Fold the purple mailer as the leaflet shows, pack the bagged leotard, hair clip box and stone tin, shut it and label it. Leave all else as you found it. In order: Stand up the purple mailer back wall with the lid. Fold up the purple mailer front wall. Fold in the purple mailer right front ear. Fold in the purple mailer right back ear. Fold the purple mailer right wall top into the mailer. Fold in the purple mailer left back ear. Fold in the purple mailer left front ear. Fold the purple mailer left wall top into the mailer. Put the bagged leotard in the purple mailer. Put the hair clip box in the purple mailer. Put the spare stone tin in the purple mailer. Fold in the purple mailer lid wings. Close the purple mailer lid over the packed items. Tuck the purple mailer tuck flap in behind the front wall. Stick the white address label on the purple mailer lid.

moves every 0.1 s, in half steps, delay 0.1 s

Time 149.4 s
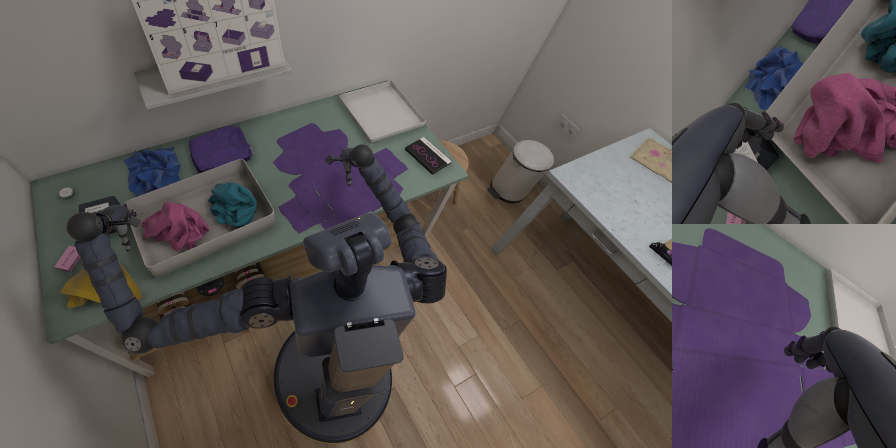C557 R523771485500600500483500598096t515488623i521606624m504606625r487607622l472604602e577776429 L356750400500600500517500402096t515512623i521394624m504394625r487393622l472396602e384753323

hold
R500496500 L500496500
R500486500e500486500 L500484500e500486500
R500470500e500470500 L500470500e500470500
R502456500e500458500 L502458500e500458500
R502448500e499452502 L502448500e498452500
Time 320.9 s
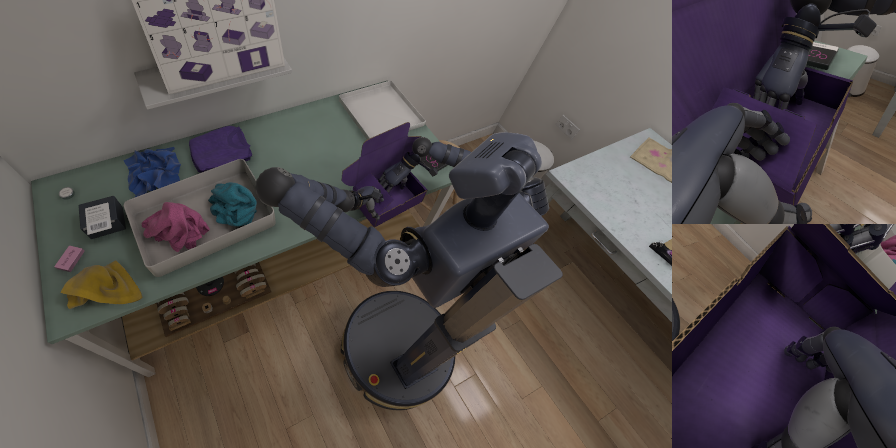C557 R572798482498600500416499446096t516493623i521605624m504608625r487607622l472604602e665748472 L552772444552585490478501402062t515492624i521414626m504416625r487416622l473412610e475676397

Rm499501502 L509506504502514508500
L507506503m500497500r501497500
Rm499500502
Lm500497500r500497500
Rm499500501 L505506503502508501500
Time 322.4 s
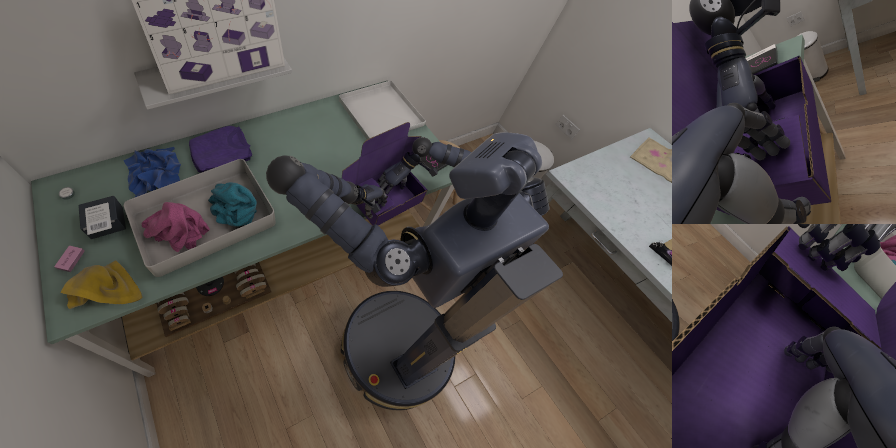C557 R572798482498600500416498446096t516492623i521605624m504608625r487607622l472604602e665748472 L550778447522598498430514430046t516481624i521421625m504420624r487416621l473418611e475680400

L497514515516530507500i500496500l499499499
Rt502501500m500497502 L497518513514526505500t499510501i500497500m499499501r500503500l500501499
L500526510508514500500m499499501l500501499
Rm500496502 L506528509502504500500t501497500r500504500l500504499
L508522506499500502500t501488499i500505500m500502500l500503500
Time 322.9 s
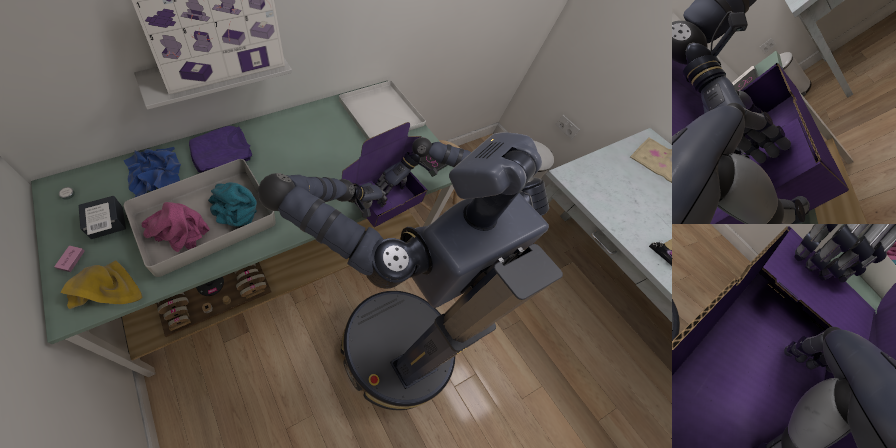C557 R572798482498600500416499445096t516492623i521605624m504608625r487607622l472604602e665748471 L550781450518598506417519447050t515486624i521421625m504422624r487420621l473418609e471691397

R506522499t502503501i500498501m500492502r500498500l500498501 L507524504496500507500t501486498i500507499m500501501r500501500l500501500
R506516499 L510522506495500512500t500502500i500501500m500499502
R506508499m500491502 L510516506497500513500m500499502
R505500497 L511512504499500515500t499509501i500496501e553452549
R503492495499500496500t501504501i500498500m501487502r500497500l500498501 L510512500500500516500t500504501e551460543
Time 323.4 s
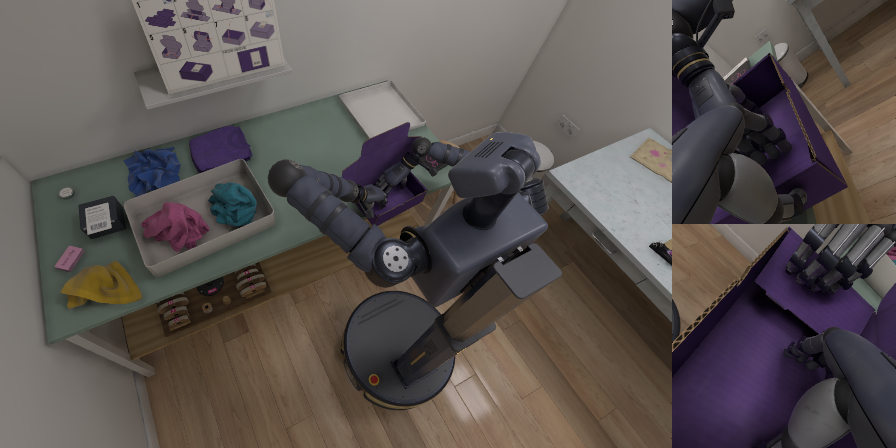C557 R572798482499600500416499445096t517494623i521603625m503607625r487604622l472602603e665748472 L551785451510599505416511447044t515482624i521423625m504422625r487422621l473420609e481681408

R501480496500500498500t499500501m502488501 L506516501500500518500t500501500e556466544
R499466494t498498501m501496500 L504514501499500515500i500501500e540480532
R499472496500500500500t498497500m500504499 L504508501499500506500i500501500e520494516
R498488499m500506499 Lm500501500
Rm500505499 Lm500501500
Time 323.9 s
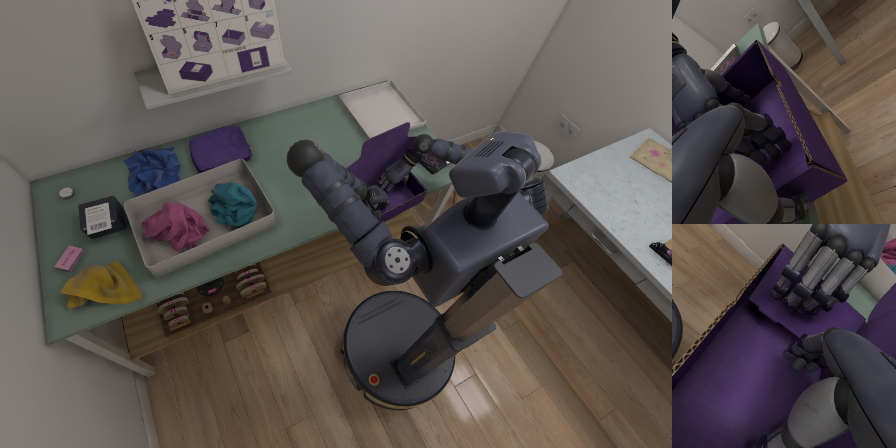C557 R572792481500600499416499445092t516493624i521601625m504597626r487602622l472601604e666747473 L551787452499600506416502446047t515484624i521422625m504422626r487422621l473420609e489676414

hold
Lm500502500
hold
L502502500498502500500
L502502500493510504500
